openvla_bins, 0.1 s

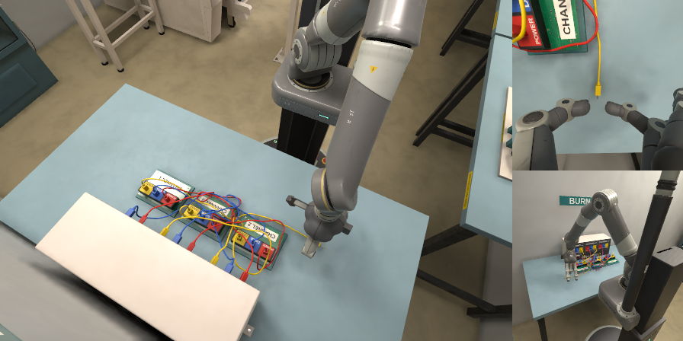R 176 185 777, 7 54 84, 55 -72 41, 23, tips 0 -24 158, 30 124 157, 0 22 160, -30 125 157. Base. Camera 839, 1 -49 -87

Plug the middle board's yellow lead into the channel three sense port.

129 129 130 126 132 126 39 128 128 128 128 128 128 128 128 128 128 128 128 128 128 128
